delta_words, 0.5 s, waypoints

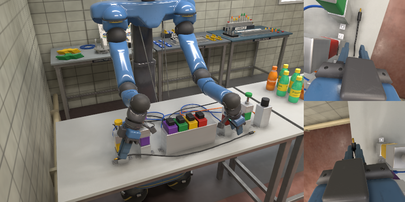R -133 640 757, -35 90 -25, -41 10 91, 13. L 409 700 1004, 33 89 31, 41 16 -90, 34. Base. Camera 1629, -1 47 88, 100 2 0

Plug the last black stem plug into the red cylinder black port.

R left 77 down 6 near 29 tipnear 1 close 12 L right 0 B500500500
